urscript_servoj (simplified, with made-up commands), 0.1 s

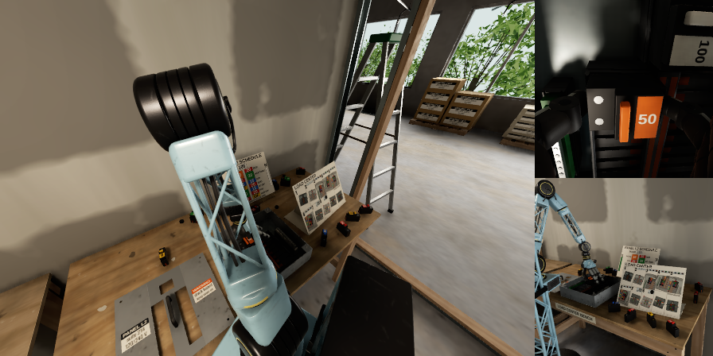R joints 10 20 -31 142 12 20 61, 358 -270 81, -4 -9 -99, -37 -92 10, 69, tips 0 -46 174, 30 105 172, 0 46 177, -30 106 172. Torso joints 525. Base. Camera -14 130 835, 44 -70 -56, -84 -53 0
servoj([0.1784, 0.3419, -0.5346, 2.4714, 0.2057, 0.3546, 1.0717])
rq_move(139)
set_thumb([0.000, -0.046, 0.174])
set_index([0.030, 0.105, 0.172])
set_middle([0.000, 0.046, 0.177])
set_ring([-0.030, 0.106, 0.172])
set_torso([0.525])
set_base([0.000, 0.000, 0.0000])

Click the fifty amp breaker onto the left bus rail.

servoj([0.1608, 0.3329, -0.5522, 2.4699, 0.1935, 0.3670, 1.0868])
rq_move(164)
set_thumb([0.000, -0.020, 0.169])
set_index([0.030, 0.108, 0.170])
set_middle([0.000, 0.000, 0.164])
set_ring([-0.030, 0.108, 0.171])
set_torso([0.524])
